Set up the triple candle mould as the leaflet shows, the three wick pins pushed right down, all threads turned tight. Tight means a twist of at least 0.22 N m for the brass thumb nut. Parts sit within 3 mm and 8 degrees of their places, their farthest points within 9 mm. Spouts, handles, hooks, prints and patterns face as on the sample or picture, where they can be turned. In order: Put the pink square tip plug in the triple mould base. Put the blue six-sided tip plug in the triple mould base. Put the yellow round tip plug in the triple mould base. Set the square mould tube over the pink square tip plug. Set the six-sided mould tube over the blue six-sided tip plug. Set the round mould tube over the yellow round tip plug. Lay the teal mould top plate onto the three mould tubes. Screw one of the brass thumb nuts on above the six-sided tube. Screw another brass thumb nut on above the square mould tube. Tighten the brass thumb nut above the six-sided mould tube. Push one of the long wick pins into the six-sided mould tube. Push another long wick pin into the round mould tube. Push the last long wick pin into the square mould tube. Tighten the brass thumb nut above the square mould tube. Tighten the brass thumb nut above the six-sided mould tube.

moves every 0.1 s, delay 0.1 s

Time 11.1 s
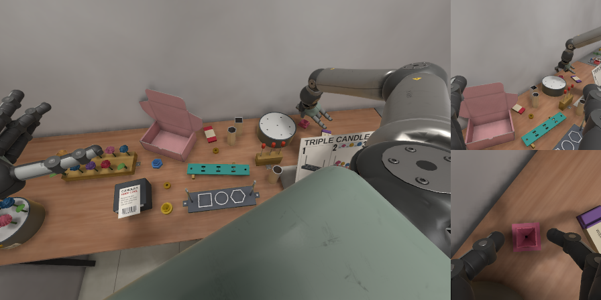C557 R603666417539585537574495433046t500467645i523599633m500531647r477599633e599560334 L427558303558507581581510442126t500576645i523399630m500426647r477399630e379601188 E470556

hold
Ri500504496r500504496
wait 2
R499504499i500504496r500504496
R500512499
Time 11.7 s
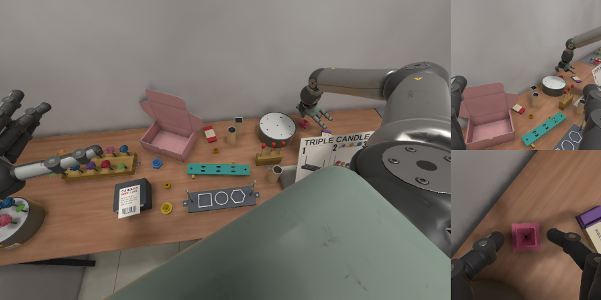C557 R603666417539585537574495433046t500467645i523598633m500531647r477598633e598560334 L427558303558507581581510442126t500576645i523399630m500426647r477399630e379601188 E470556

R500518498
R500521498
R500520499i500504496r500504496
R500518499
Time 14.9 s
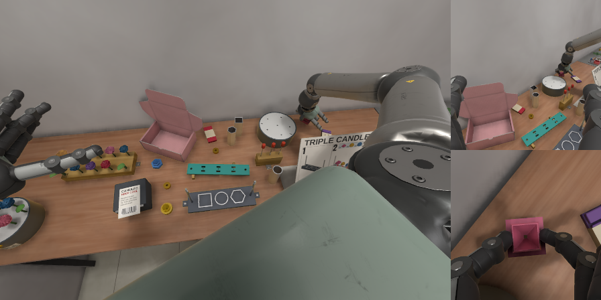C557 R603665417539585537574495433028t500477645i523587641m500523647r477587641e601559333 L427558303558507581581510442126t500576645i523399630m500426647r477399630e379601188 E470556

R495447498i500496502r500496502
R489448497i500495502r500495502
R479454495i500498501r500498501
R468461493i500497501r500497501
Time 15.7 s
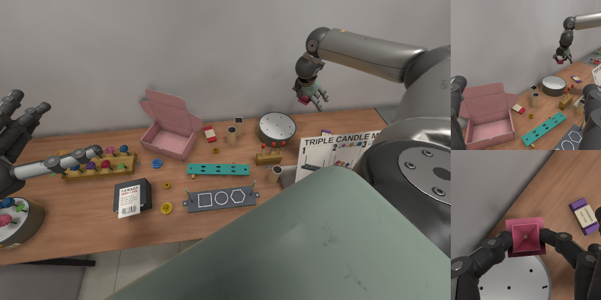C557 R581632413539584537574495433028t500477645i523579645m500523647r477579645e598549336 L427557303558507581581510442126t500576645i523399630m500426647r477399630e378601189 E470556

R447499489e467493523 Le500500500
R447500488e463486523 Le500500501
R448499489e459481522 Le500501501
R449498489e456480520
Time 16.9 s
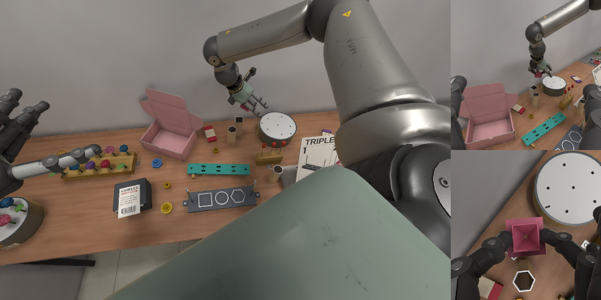C557 R516631401539584537574495433028t500477645i523578645m500523647r477578645e543531352 L427557303558507581581509442126t500576645i523399630m500426647r477399630e379601188 E470556

R484500495e483501499
hold
L502499499
R501500499
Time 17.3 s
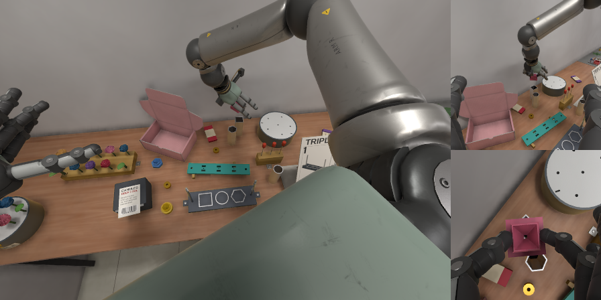C557 R510631400539585536574495433028t500477645i523578645m500523647r477578645e539531352 L428557303558507581581510442126t500576645i523399630m500426647r477399630e379601188 E470556

R500499499
B500503498
B499512491
B498523482
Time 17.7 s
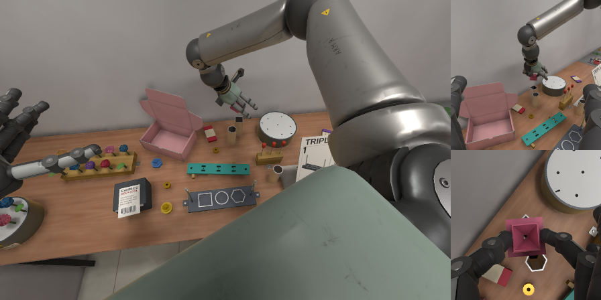C557 R509631400539585536574495433028t500477645i523578645m500523647r477578645e538531351 L427557303558508581581510442126t500576645i523399630m500426647r477399630e378601188 E470556

B497535474
B497544468
B497554461
B497560456
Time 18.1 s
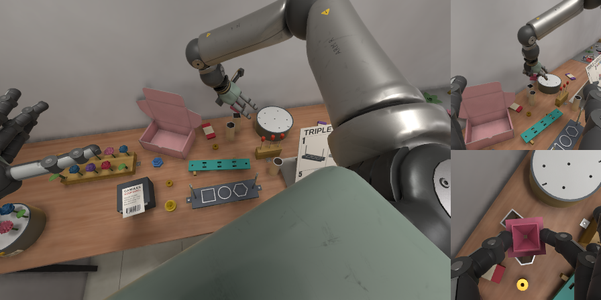C557 R509631399539585536574495433028t500477645i523578645m500523647r477578645e537530349 L427557302558507581581510442126t500576645i523399630m500426647r477399630e375601188 E470556

B497563453
B497564451
B497565450
B497563453
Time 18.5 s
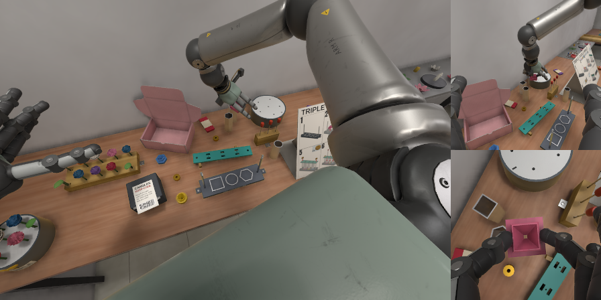C557 R510631400539585536574495433028t500477645i523578645m500523647r477578645e538531350 L427557303558507581581510442126t500576645i523399630m500426647r477399630e376601189 E470556

B498559456
B498551462
B497545467
B497535473
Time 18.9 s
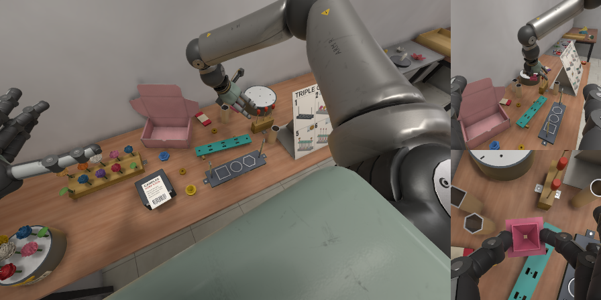C557 R510631400539584536574495433028t500477645i523578645m500523647r477578645e539531351 L428557303558507581581509442126t500576645i523399630m500426647r477399630e378601189 E470556

B498523482
B499511491
hold
hold
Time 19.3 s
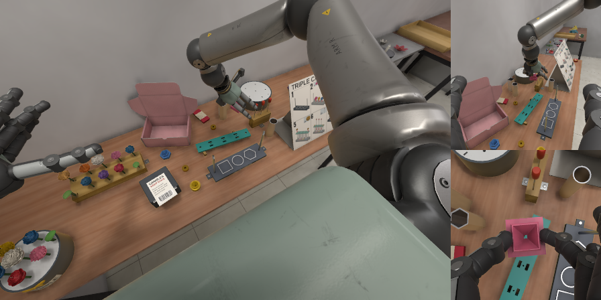C557 R510631400539584536574495433028t500477645i523578645m500523647r477578645e540531353 L428557303558507581581509442126t500576645i523399630m500426647r477399630e380601190 E470556

hold
hold
hold
hold
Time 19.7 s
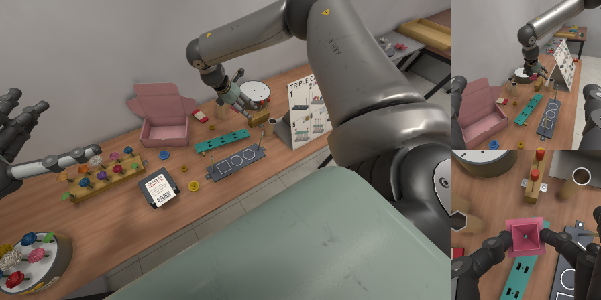C557 R510631400539585536574495433028t500477645i523578645m500523647r477578645e538531352 L427557303558507581581510442126t500576645i523399630m500426647r477399630e379601188 E470556

hold
hold
R501500499
R500499494500497500500
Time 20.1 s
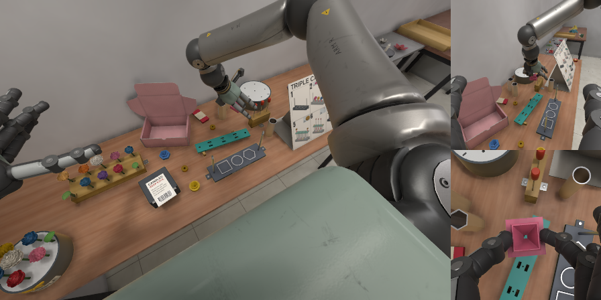C557 R510631400539585536574495433028t500477645i523578645m500523647r477578645e539531352 L427557303558507581581510442126t500576645i523399630m500426647r477399630e379601188 E470556

R499499487500493500500
R499499479500488500500
R498499473500484500500
R498499470500482500500
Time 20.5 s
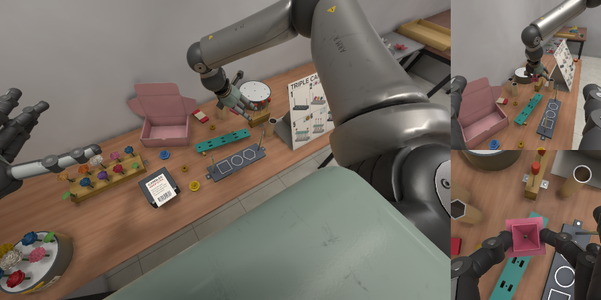C557 R509631393534585541582495443028t500477645i523578645m500523647r477578645e544528352 L427557303558507581581510442126t500576645i523399630m500426647r477399630e379601188 E470556

R498499470500482500500
R497499470500482501500
R497500469500482500500
R497500469500482500500
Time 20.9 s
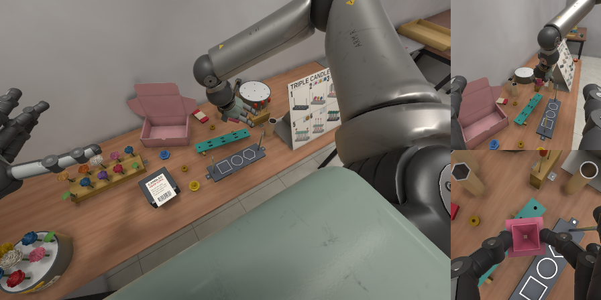C557 R507631381521585549594495467028t500477645i523578645m500523647r477578645e549526352 L427557303558507581581510442126t500576645i523399630m500426647r477399630e379601188 E470556

R497499469500482500500
R498499469500481500500e507495498
R498500470500481500500e508498499
R497501469500481500500e508501500
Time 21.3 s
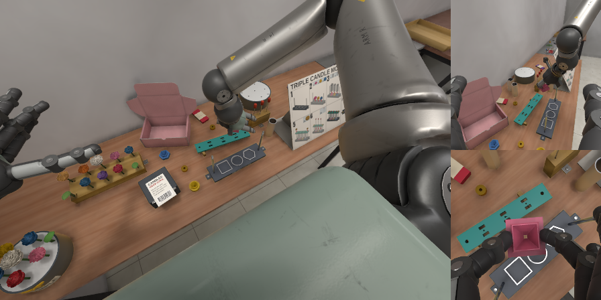C557 R505631368507584553600495495028t500477645i523578645m500523647r477578645e553525351 L427557303558507581581510442126t500576645i523399630m500426647r477399630e379601188 E470556

R497502469500482500500e506502500
R498505470500482500500
R497507471500482500500
R497512470499482500500
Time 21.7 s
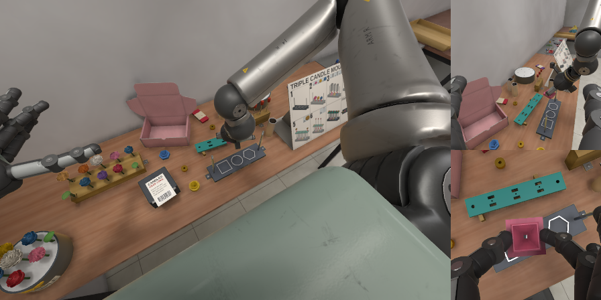C557 R503632355492584553597495522028t500477645i523578645m500523647r477578645e555527352 L427557303558507581581509442126t500576645i523399630m500426647r477399630e379601189 E470556

R497520470499482500500e512528504
R498532476500485501500e524549504
R498543483500489501500e536564498
R500548492e536561492
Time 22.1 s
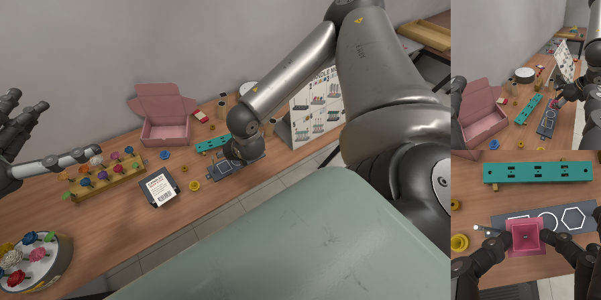C557 R501643344480585549589495545028t500477645i523578645m500523647r477578645e564545353 L427557303558507581581509442126t500576645i523399630m500426647r477399630e379601189 E470556

R502547497e533550488
R502536499e522531489
R501523500
R499511500
